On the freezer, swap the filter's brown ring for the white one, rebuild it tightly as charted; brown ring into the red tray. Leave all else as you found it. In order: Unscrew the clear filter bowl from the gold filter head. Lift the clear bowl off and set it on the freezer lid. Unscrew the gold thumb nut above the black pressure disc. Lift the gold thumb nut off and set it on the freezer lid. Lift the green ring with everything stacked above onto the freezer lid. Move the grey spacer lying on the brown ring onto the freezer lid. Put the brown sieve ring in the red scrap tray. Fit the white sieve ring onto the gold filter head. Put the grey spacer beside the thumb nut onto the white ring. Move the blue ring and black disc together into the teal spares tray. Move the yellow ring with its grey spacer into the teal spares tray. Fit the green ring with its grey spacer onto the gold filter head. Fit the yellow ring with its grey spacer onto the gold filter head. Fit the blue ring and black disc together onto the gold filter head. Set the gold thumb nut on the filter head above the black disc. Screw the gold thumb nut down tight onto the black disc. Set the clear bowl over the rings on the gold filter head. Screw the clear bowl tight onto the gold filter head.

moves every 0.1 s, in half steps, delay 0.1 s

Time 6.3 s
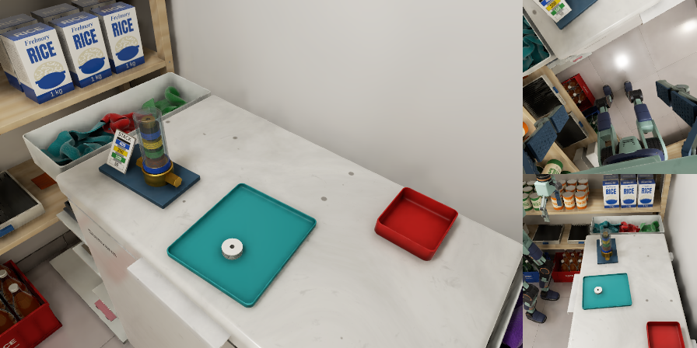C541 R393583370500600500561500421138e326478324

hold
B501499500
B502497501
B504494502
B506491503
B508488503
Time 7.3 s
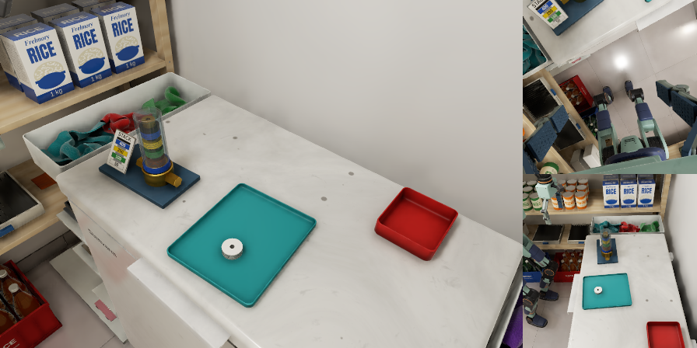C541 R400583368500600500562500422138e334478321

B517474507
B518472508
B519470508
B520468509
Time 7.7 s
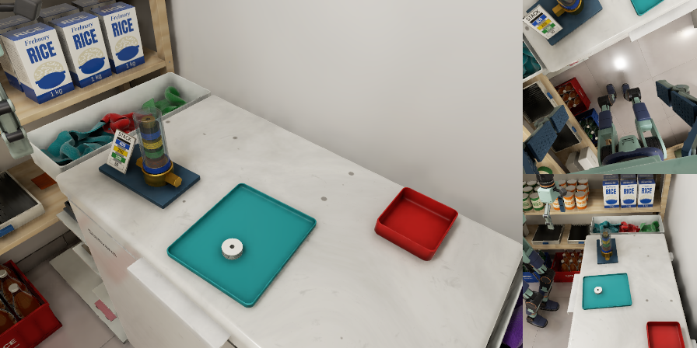C541 R411583366500600500564500423138e347478317

B522467509
B523465510
B523464510
B524463511
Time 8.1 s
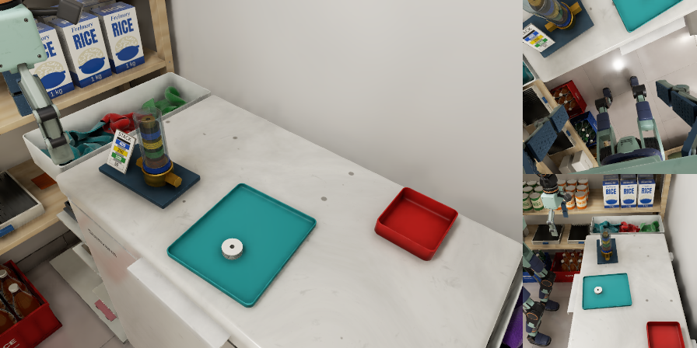C541 R425584363500600500566500425138e362478313

B525462511
B525461511
B526460511
B526460511
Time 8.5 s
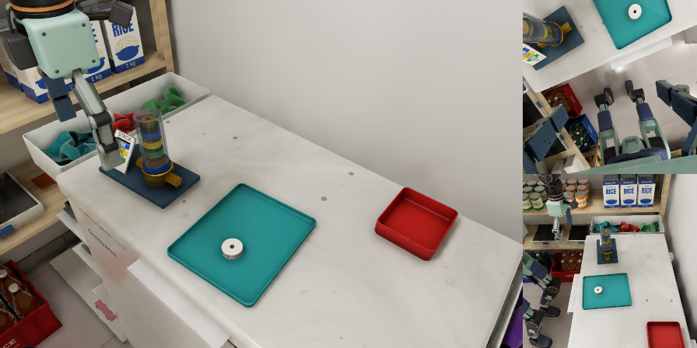C541 R442584361500600500568500427138e381478308

B525461511
B525461511
B525461511
B524463511
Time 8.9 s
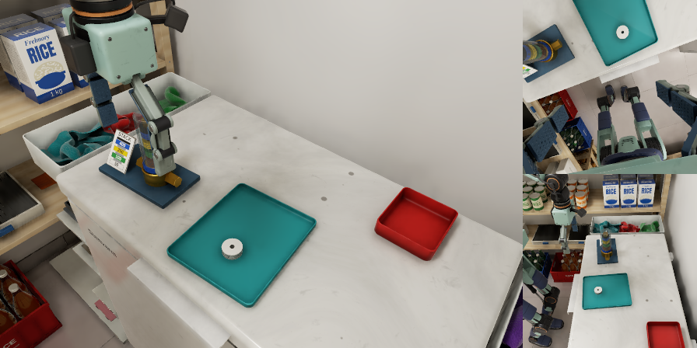C541 R459583358500600500571500429138e400478304

B524464511
B523465510
B522466509
B521467509
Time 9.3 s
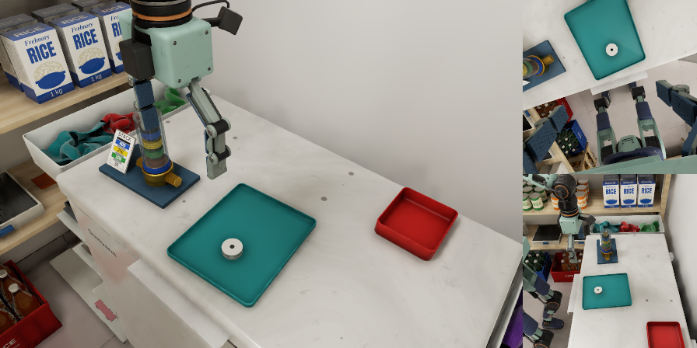C541 R475584357500600500573500432138e418478300

B520469509
B519471508
B517474507
B515476507
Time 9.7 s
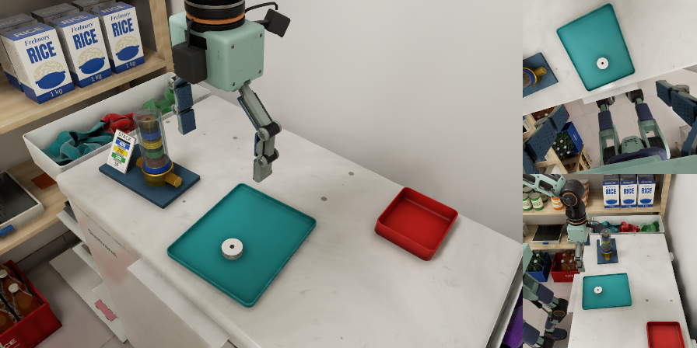C541 R489584356500600500575500433138e433478298

B513479506
B512481505
B510484505
B509487504
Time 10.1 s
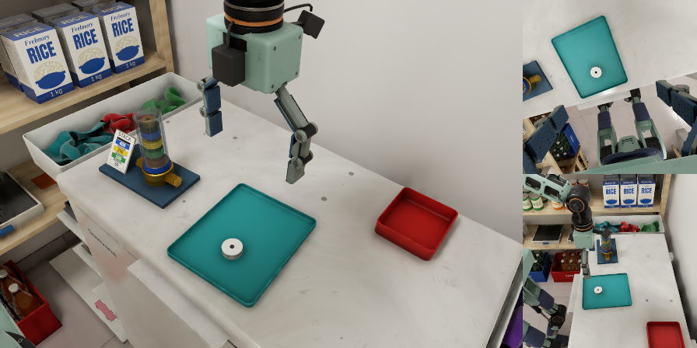C541 R499584355500600500576500435138e444478296

B506490503
B504493502
B502496501
hold
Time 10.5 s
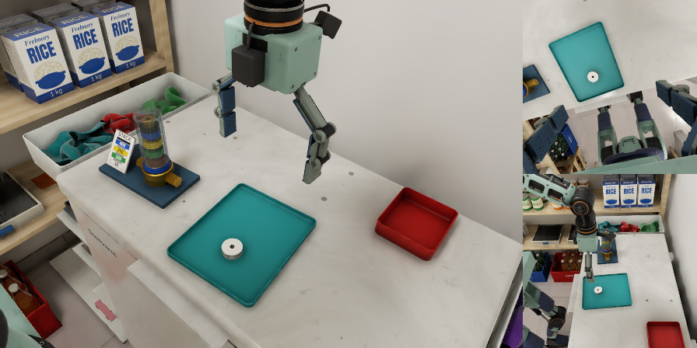C541 R504584355500600500577500436138e449478296

hold
hold
hold
R491498510500510500460
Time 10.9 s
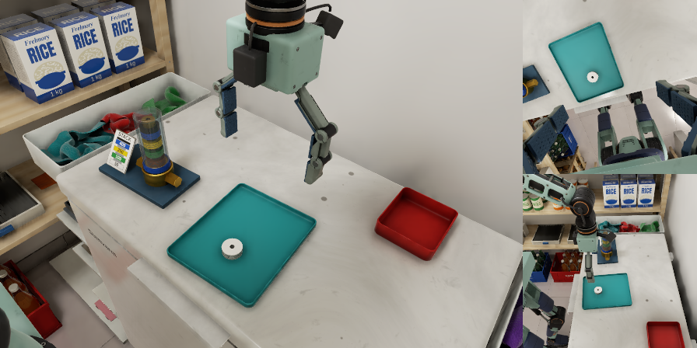C541 R504583355500600500577500436138e449478296

R476496525500522500460
R457496544500540500460
R440494560500556500460
R430492572500564500460
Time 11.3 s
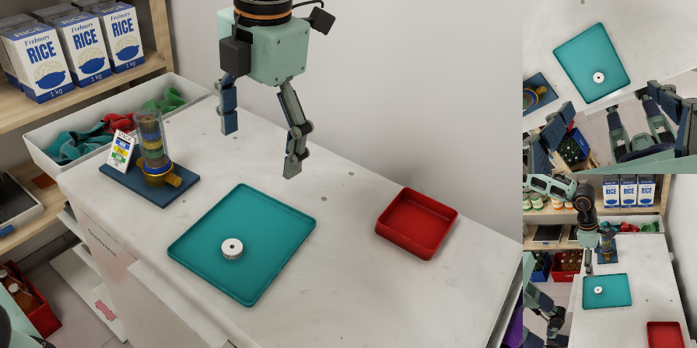C541 R499583360500600500564500424112e449478297

R425494575500568500500
R425496576500570500500
R427496575502570501500
R425498575502572501500
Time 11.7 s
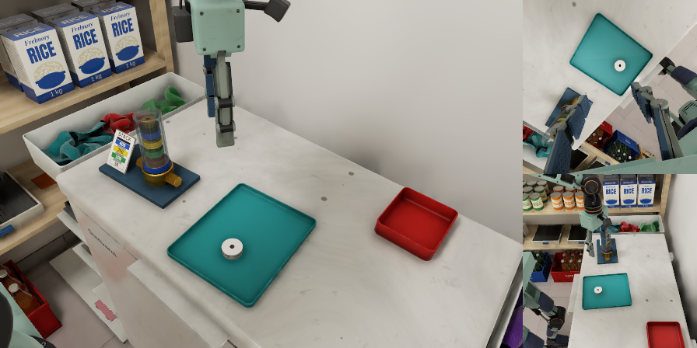C541 R483581376500600499520499402072e447480303

R423500574502572501500
R425504575502570501500
R427506575502570501500
R427512575502570501500
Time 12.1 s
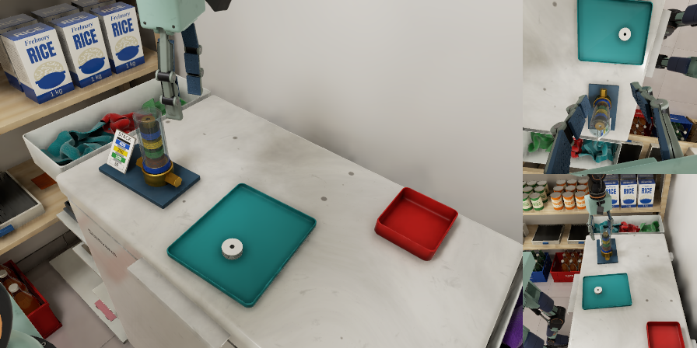C541 R467581393501600499468500405072e444482313

R428518571502570501500
R431528568502568501500
R442536560502562501500
R462538539502546501500
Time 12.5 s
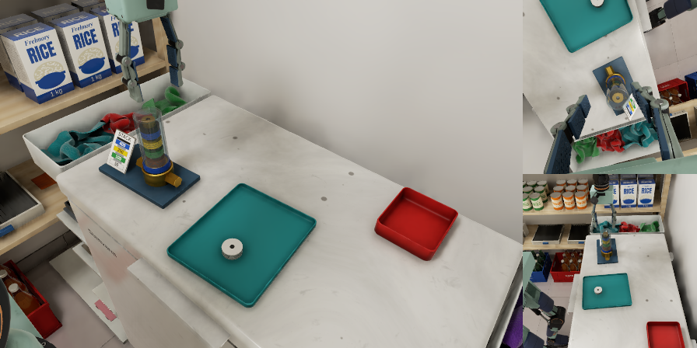C541 R452585408501600499425500434072e439489326

R483532518502530501500
R497518503502516501500
hold
R500500500
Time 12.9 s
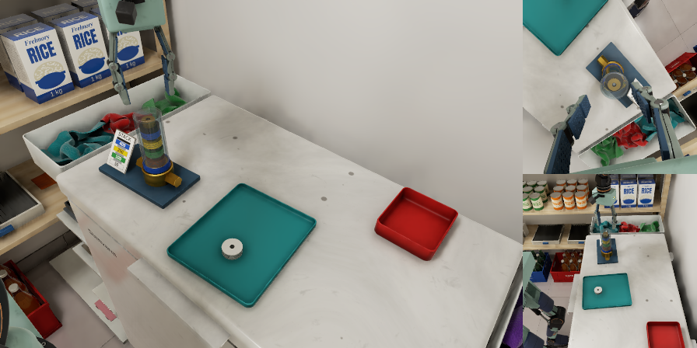C541 R447592414501600499411500455072e436492332

hold
R500502500
R495516496
R488532492
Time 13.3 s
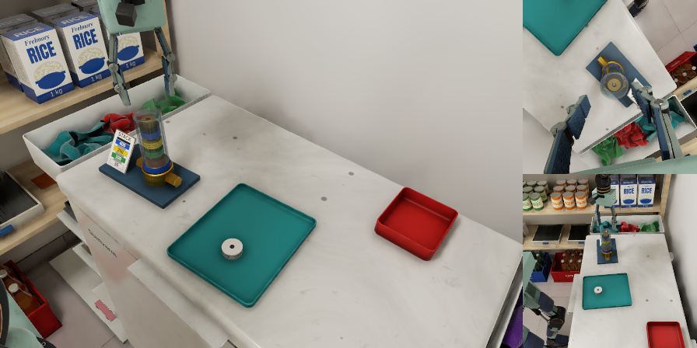C541 R446593414500600500411500455072e436492332

R487560494
R494578498
R500572500
R500546500500500500500
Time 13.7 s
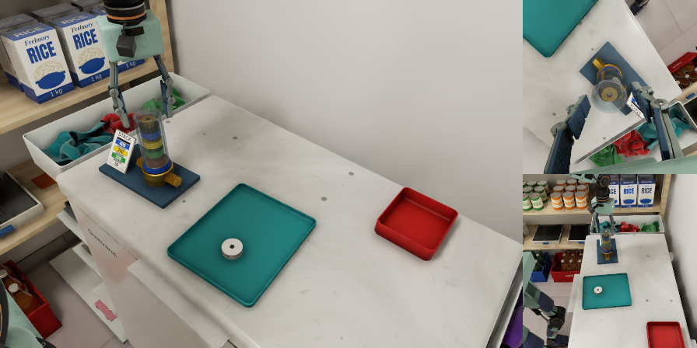C541 R444606413501600499411500454072e435495335

R501522498
hold
R500500500
R500498500500500500468
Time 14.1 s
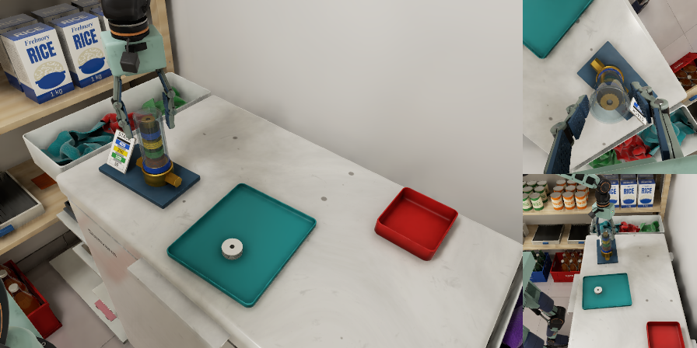C541 R445611413501600500411500454072e435496337

hold
R500500500
hold
hold
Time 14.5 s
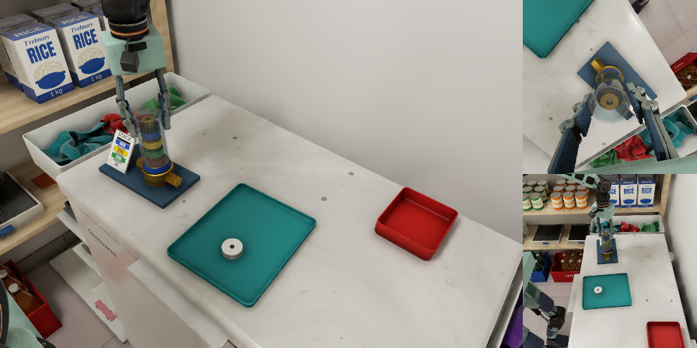C541 R444610413501600500411500454055e435496337

hold
hold
hold
R500500500500452500500
R500500500500402500500
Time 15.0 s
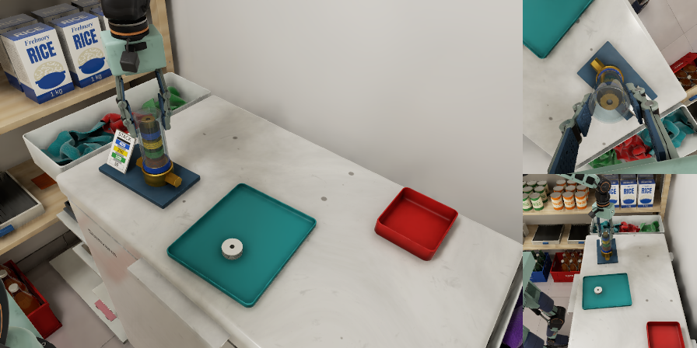C541 R445610413501600500411500454055e435496337

R500500500500382500500
R502500501498382499500
R502500501498382499500
R501500502498384501500
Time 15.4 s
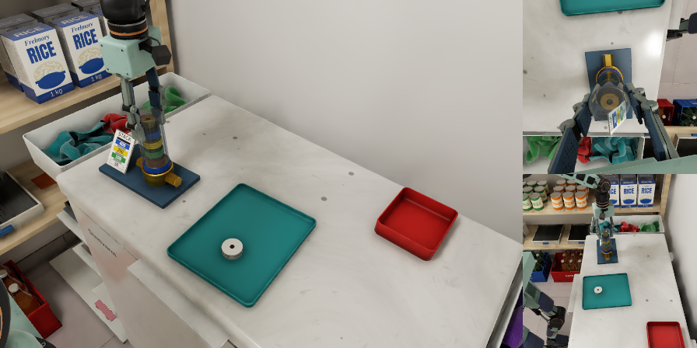C541 R444610412501600500470500405055e440496336

R501500502498384501500
R503500503498384499500
R503500503498382499500
R503500505498382499500
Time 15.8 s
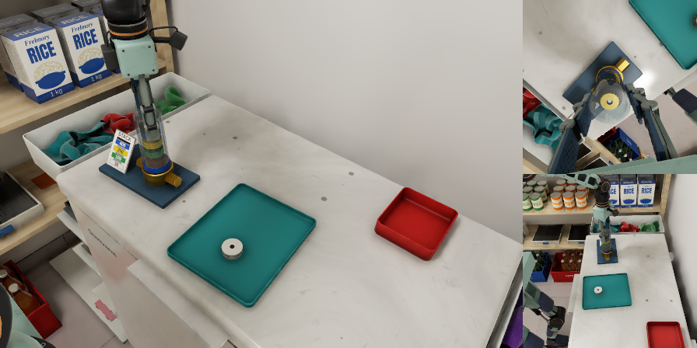C541 R444610412500600500553500415055e446496336

R503500505498384499500
R503500505499382498500
R503500505499384498500
R501500504501384498500
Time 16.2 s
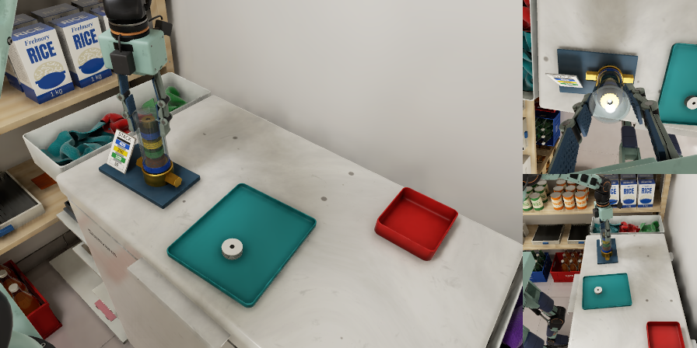C541 R444610412500600499599500487055e453497336

R501500504500382500500
R501500504500384500500
R501500504500384500500
R501500504500384500500
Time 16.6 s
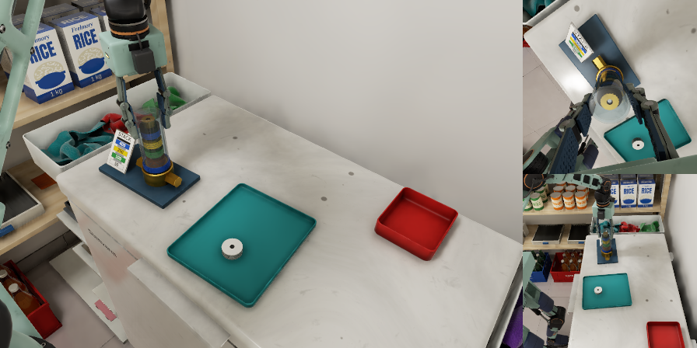C541 R444610412500600499574500567055e459499336

R501500504500382500500
R501500504500384500500e541520503
R501500502498382499500
R501500502498382501500
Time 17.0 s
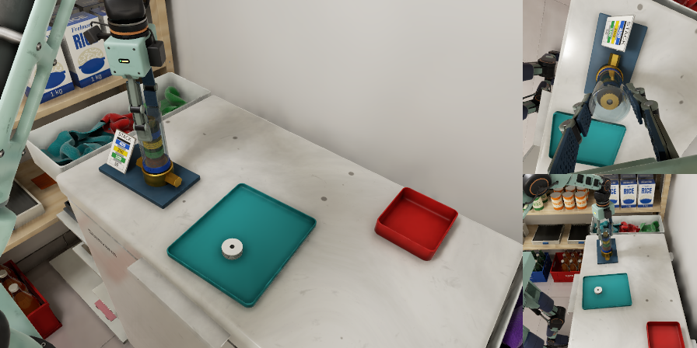C541 R444610412501600500497500600055e467502336

R501500502498382501500
R501500502498390499500
R501500502498432499500
R502500501498476499500
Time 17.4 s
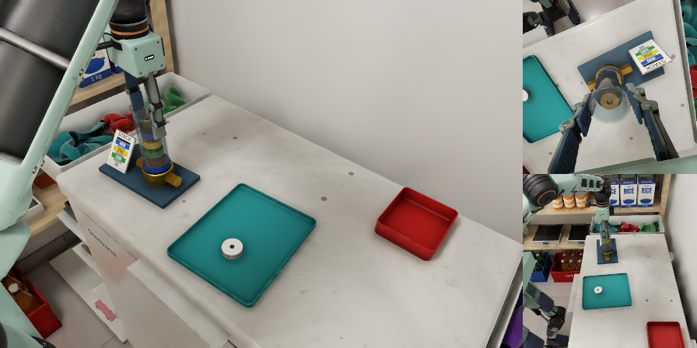C541 R444610412500600500422500563055e474506336

hold
hold
R502500501499500498511
hold
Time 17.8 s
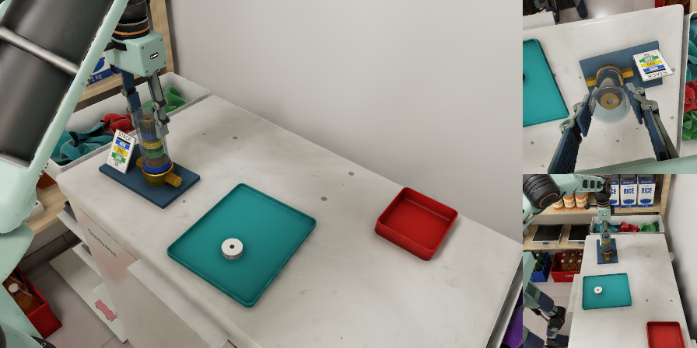C541 R444610412500600500416500554055e475507337

hold
R500502500500502500500
R500502500500510500500
R500500500500550500500
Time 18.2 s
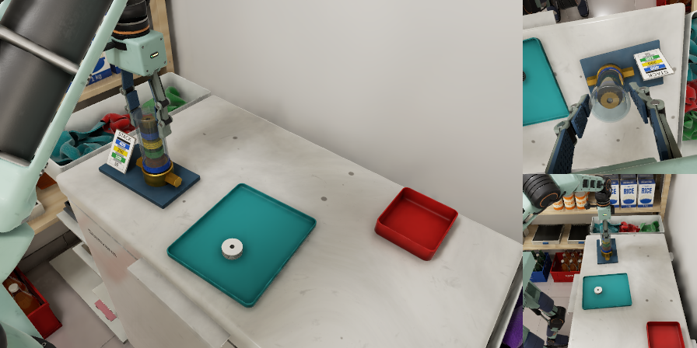C541 R445610413500600500416501554066e475507337

R498500499500592500500
R498500499502614501500
R500500500502618499500
R500498500501616498500
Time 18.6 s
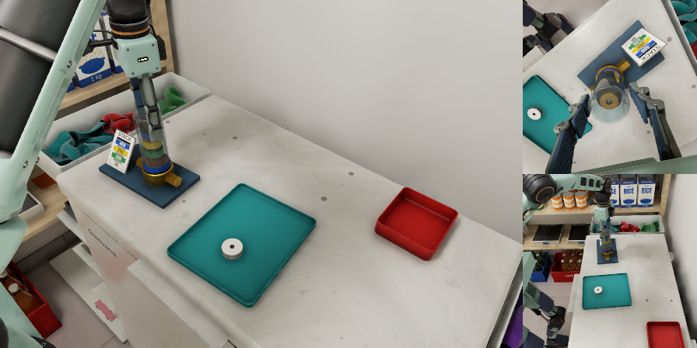C541 R444610413500600500459500591066e470504336

R498500499500616500500
R500500500502618501500
R500500500502618501500
R498500499500616500500
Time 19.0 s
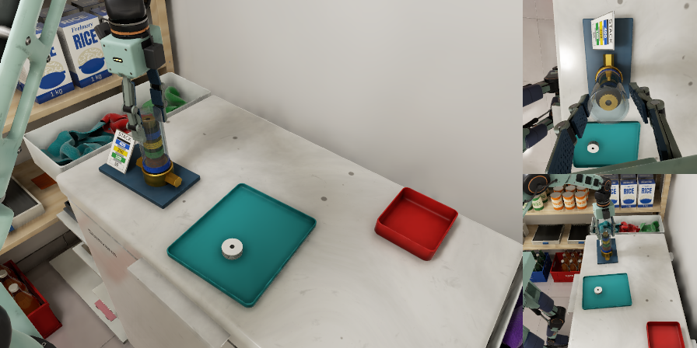C541 R445610413501600500544500590066e462500336

R498500499500616500500
R500500500500618500500
R500498500500618500500
R500500500501618498500e475494501
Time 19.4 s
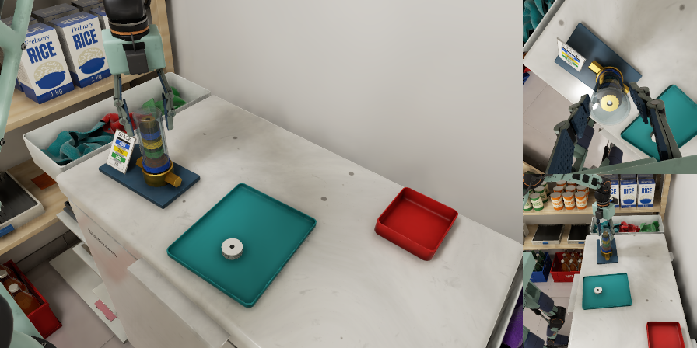C541 R444610412500600499597500524066e455498336

R500500500501616498500
R500500500502618501500
R499500502502618501500
R500500500500618500500
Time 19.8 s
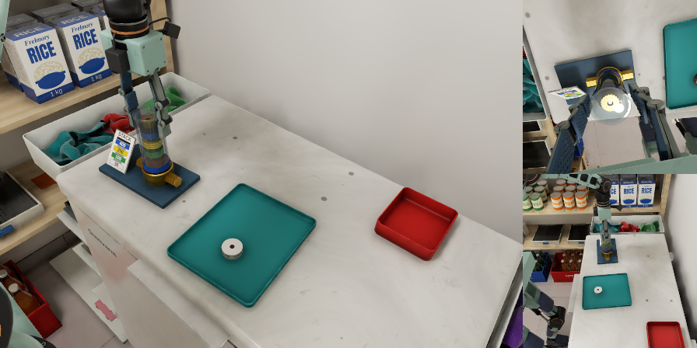C541 R445610413500600500580499440066e449497336

R498500499500618500500
R498500499501616498500
R500500500501616498500
R500500500500616500500
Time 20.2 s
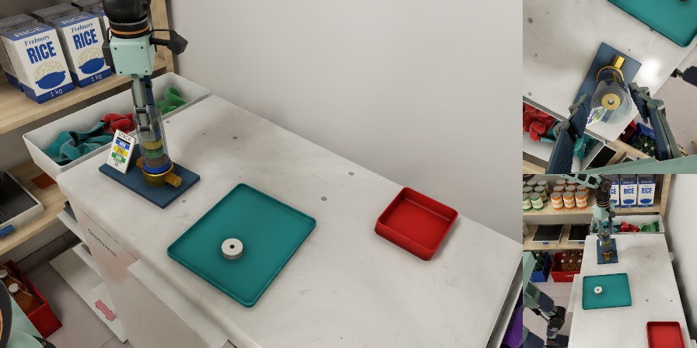C541 R444610413500600499505499400066e442496337

R500500500500608500474
R500500500500570500500
hold
hold
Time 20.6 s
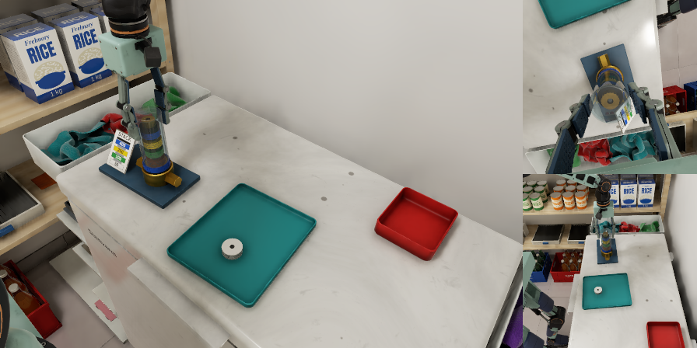C541 R444610413500600499437500422059e437496337

R502502501501500498500
hold
R502502501501492498500
R502502501500450500500
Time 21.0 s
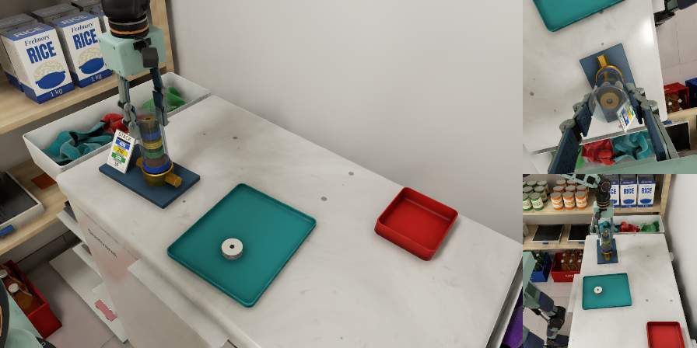C541 R444610413500600499436499423054e437496337

R502500501500406500500
R502500501500386500500
R502500501500382500500
R502500501500380500500
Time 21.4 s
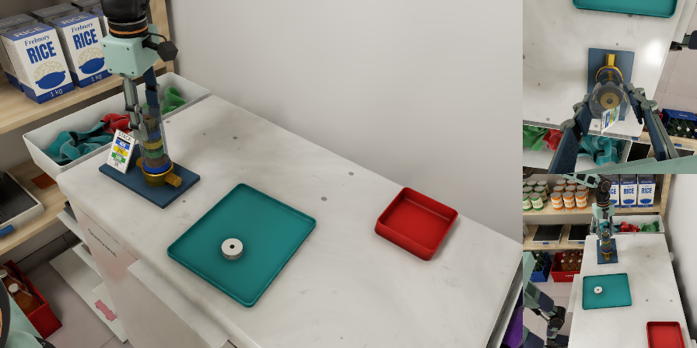C541 R444610412501600499487499401054e441496337

R503500503500382500500
R503500503500382500500
R503500503498380499500
R501500504498382499500
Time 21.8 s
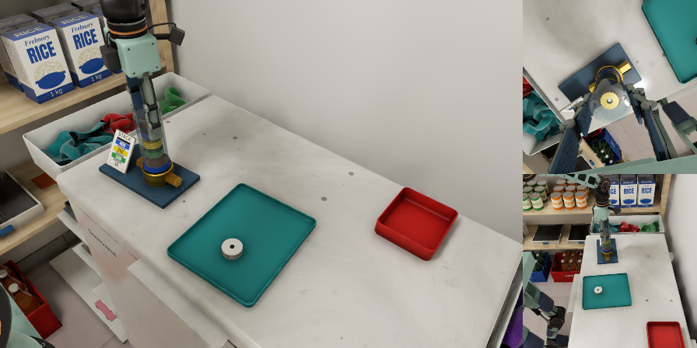C541 R444610412501600500568499427054e447496336

R501500504498382499500
R501500504498380499500e539510503
R501500504498378499500
R501502504498380499500
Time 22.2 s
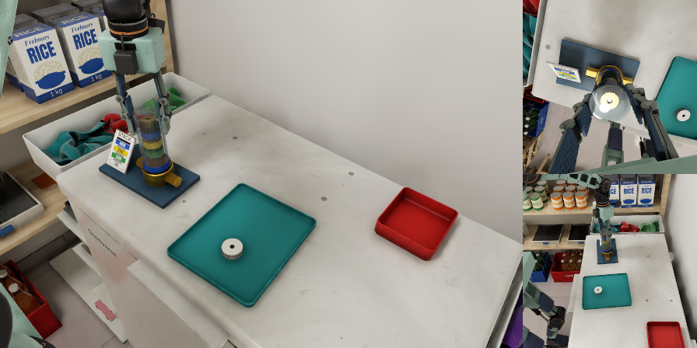C541 R444610412500600500600500505054e454497336

R499502504500380500500
R499502504500382500500
R497502503500380500500
R497502503499380502500
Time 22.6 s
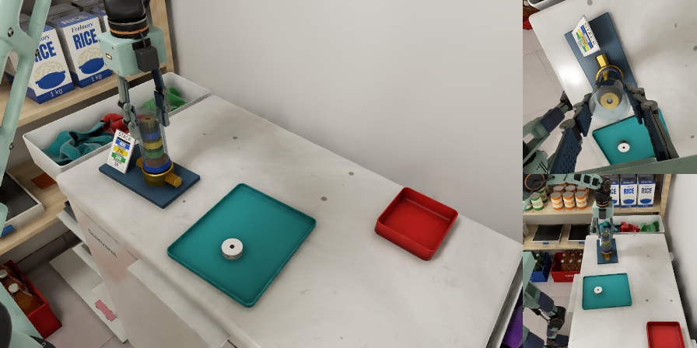C541 R445610412501600499560500580054e461499336

R498502501498380501500
R498502501498378501500
R498502501498380501500
R498502499496380501500e542528507
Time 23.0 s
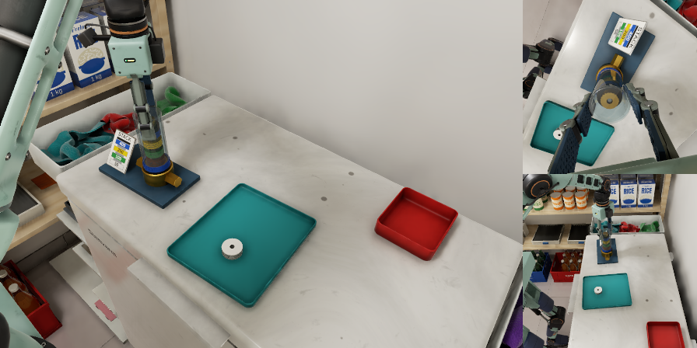C541 R445610412501600500476500597054e468502336

R498502499496388501512
R498502499496428499500
hold
R496500499498496499500
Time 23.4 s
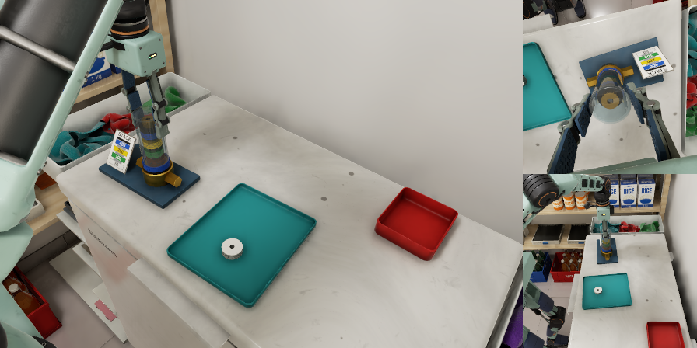C541 R444610412501600500417500556063e475506336

R501500498499508502500
R500500500500548500500
R500500500500592500500
R498498501500614500500
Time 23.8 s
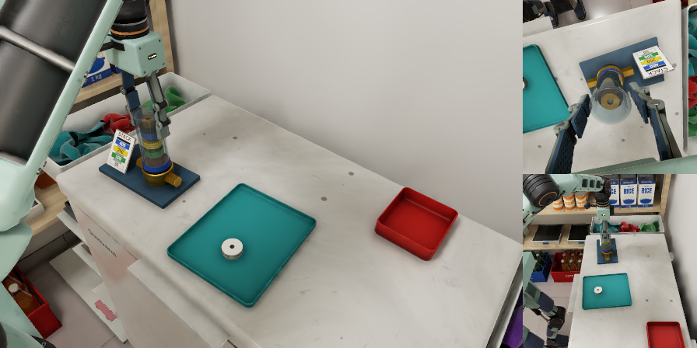C541 R444610412501600499425501566066e474506337

R500498500500618500500
R500500500502618499500
R500500500502618499500
R500500500500616500500
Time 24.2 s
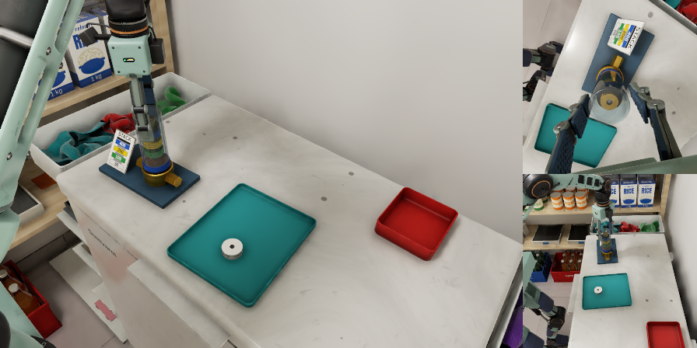C541 R444610412501600499502501600066e466501336

R500500500500616500500
R500500500501616498500
R500498500502618499500
R500500500502616501500
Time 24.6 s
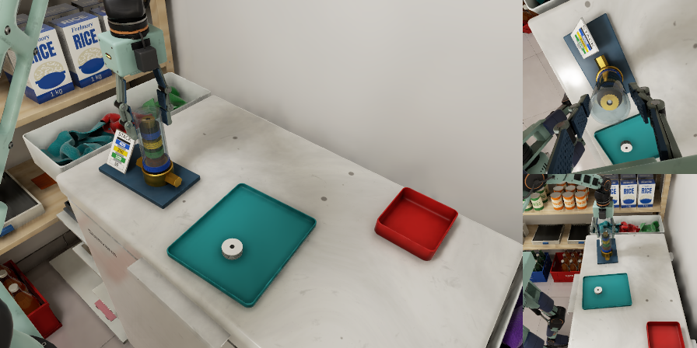C541 R444610412501600499578500563066e458499336

R500500500500616500500
R500500500500618500500
R499500502500618500500e477496500
R500500500502618499500
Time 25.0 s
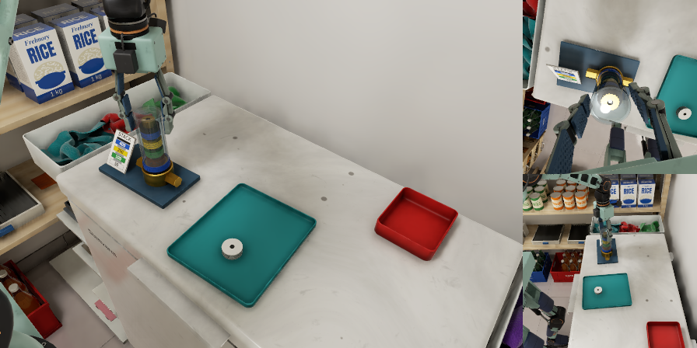C541 R444610412500600499598499481066e451497336

R500500500501618498500
R498500499500616500500
R500500500500618500500
R502500501502616499500
